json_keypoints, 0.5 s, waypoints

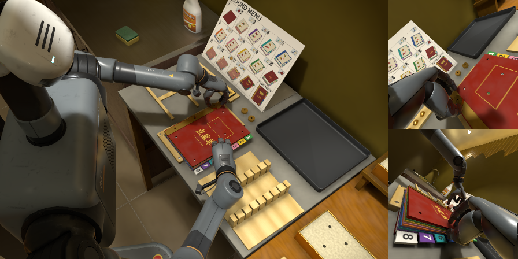R 424 261 41, 7 64 -77, 8 76 64, 12, tips 17 33 123, 25 61 125, 6 61 124, -14 61 121. L 454 469 68, -1 0 -100, -99 -17 1, 34, tips 17 -21 124, 26 -72 124, 6 -72 125, -13 -40 66. Base. Camera 261 -396 1042, 8 61 -79, 99 -13 -1
{"right": {"points": [415.9, 184.5, 133.7, 423.1, 248.5, 31.2, 425.7, 273.0, 51.8], "thumb": [17.1, 32.5, 123.2], "index": [24.8, 61.2, 124.8], "middle": [5.6, 61.0, 124.4], "ring": [-13.9, 61.4, 120.8]}, "left": {"points": [455.6, 469.1, 187.5, 427.9, 464.7, 67.8, 480.9, 473.9, 67.3], "thumb": [17.1, -21.5, 123.8], "index": [25.8, -71.9, 124.3], "middle": [5.6, -71.5, 124.8], "ring": [-13.1, -40.2, 66.1]}, "base": [0.0, 0.0, 0.000]}

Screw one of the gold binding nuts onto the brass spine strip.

{"right": {"points": [416.0, 186.0, 134.2, 423.3, 250.9, 32.4, 425.7, 273.9, 51.7], "thumb": [17.3, 34.5, 123.6], "index": [24.6, 61.8, 124.7], "middle": [5.6, 59.3, 124.2], "ring": [-13.4, 60.7, 120.7]}, "left": {"points": [457.8, 470.8, 187.5, 432.5, 458.7, 67.7, 480.7, 483.4, 67.3], "thumb": [17.2, -20.8, 123.0], "index": [26.1, -71.2, 124.0], "middle": [5.6, -71.8, 123.9], "ring": [-13.3, -40.2, 65.9]}}
